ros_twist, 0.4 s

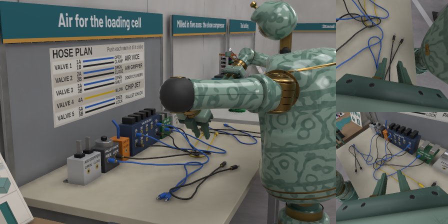R 434 -440 267, 44 63 -64, 82 -58 -1, 28. L 349 89 169, -10 -58 -81, -99 17 0, 28. Base. Camera -96 1416 532, 39 -90 -20, -92 -40 0

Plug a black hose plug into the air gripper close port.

right_twist: {linear: {x: 0.000, y: 0.000, z: 0.000}, angular: {x: 0.00, y: 0.00, z: 0.00}}
right_gripper: {position: 0.028}
left_twist: {linear: {x: -0.086, y: -0.161, z: -0.104}, angular: {x: 0.03, y: -0.02, z: -0.44}}
left_gripper: {position: 0.028}
cmd_vel: {linear: {x: 0.000, y: 0.000}, angular: {z: 0.000}}
